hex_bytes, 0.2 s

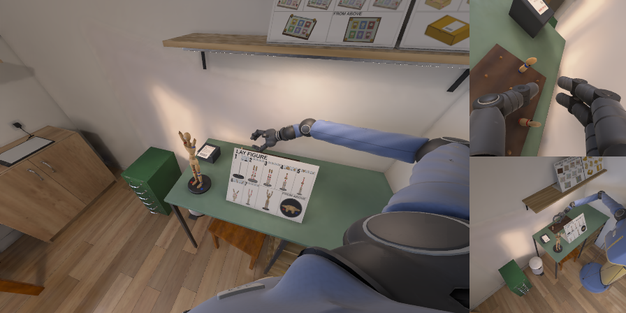R 128 649 812, -64 61 46, 3 -58 82, 30, tips 0 -27 177, 15 25 178, -15 25 178. Base. Head -22 44. Camera 781, 0 69 72, 100 0 0

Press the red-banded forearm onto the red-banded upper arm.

75F820770728996AF1CD9800800800800800800800800800800800800800800
